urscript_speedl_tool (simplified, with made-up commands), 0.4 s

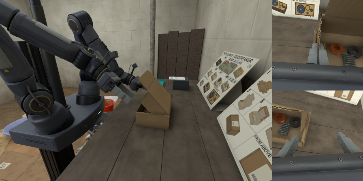R -32 205 464, 74 64 -21, -8 -23 -97, 92. L 85 266 694, 90 36 -25, -26 -2 -96, 2. Base. Camera 1219, -1 36 93, 100 3 0

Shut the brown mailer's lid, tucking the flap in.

right: speedl(in_tool([0.063, 0.028, -0.009, 0.40, -0.34, -0.65]), a=5)
right: rq_move(41)
left: speedl(in_tool([0.000, 0.000, 0.000, 0.00, 0.00, 0.00]), a=5)
left: rq_move(254)
set_base([0.000, 0.000, 0.000])
